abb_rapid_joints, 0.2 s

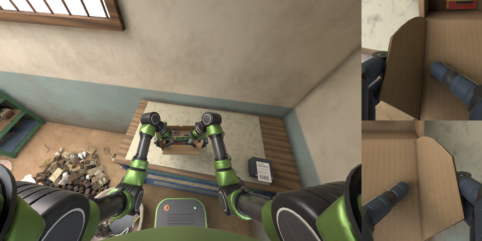R joints -10 5 100 36 -106 106, 456 -109 1025, -11 -12 -99, 11 -99 11, 31, tips 0 -23 145, 12 26 148, -12 23 147. L joints -10 5 100 36 -106 106, 458 104 1024, -11 12 -99, -12 -99 -10, 24, tips 0 19 144, 12 -26 147, -12 -19 145. Torso joints 826. Base. Head 0 56. Camera 107 0 1819, 56 0 -83, 0 -100 0
T_ROB_R: MoveAbsJ [-9.7,5.2,100.5,35.9,-106.5,106.5], vmax, fine, tool0;
T_ROB_R: g_MoveTo 30.6;
T_ROB_R: Set_thumb [0.0,-23.3,145.2];
T_ROB_R: Set_index [11.5,26.2,147.7];
T_ROB_R: Set_middle [-11.5,22.5,146.7];
T_ROB_L: MoveAbsJ [-10.1,5.5,100.1,36.0,-106.2,106.2], vmax, fine, tool0;
T_ROB_L: g_MoveTo 24.1;
T_ROB_L: Set_thumb [0.0,19.1,143.8];
T_ROB_L: Set_index [11.5,-25.6,147.1];
T_ROB_L: Set_middle [-11.5,-18.5,145.4];
Set_torso [825.9];
Set_base [0.0,0.0,0.0];
Set_head [0.0,56.1];

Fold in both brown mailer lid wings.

T_ROB_R: MoveAbsJ [-12.8,7.2,99.3,35.5,-105.9,108.7], vmax, fine, tool0;
T_ROB_R: g_MoveTo 28.3;
T_ROB_R: Set_thumb [0.0,-23.4,145.5];
T_ROB_R: Set_index [11.5,20.3,146.6];
T_ROB_R: Set_middle [-11.5,22.7,146.6];
T_ROB_L: MoveAbsJ [-13.5,7.5,98.8,35.2,-105.7,108.7], vmax, fine, tool0;
T_ROB_L: g_MoveTo 27.6;
T_ROB_L: Set_thumb [0.0,23.5,145.2];
T_ROB_L: Set_index [11.5,-21.6,146.1];
T_ROB_L: Set_middle [-11.5,-22.7,146.0];
Set_base [0.0,-0.1,0.0];
Set_head [0.1,56.0];
